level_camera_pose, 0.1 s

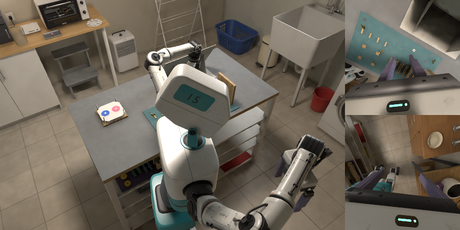R 382 893 473, 0 100 0, 18 0 -98, 128. L 74 1079 1360, -11 99 4, 38 1 93, 50. Base. Camera 2132, -3 72 70, 100 4 0
R595723368500600500518500402128 L519770590489599504538501593050 B500500500

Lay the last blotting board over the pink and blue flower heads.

L521763593487599509544497590050
